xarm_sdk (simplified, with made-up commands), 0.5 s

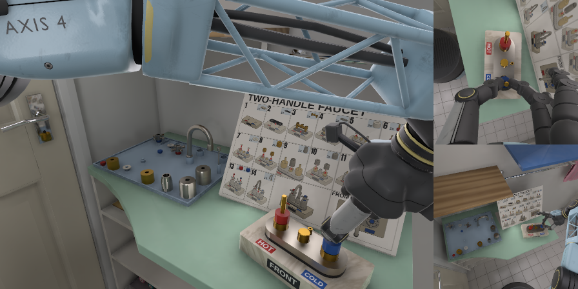R 643 -338 951, 15 39 -91, 97 -21 8, 6, tips 0 -15 175, 30 95 176, 0 14 178, -30 94 177. Camera 249 -393 1250, 72 56 -40, 61 -79 -1
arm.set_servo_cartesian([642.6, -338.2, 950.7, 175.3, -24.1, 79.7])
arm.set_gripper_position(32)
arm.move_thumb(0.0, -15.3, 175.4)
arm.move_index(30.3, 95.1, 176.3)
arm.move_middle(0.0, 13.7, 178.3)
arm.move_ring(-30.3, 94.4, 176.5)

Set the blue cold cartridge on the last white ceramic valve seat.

arm.set_servo_cartesian([642.8, -338.0, 949.4, 175.4, -24.1, 79.6])
arm.set_gripper_position(110)
arm.move_thumb(0.0, -23.7, 175.5)
arm.move_index(30.3, 106.1, 170.3)
arm.move_middle(0.0, 21.8, 178.2)
arm.move_ring(-30.3, 105.4, 170.5)
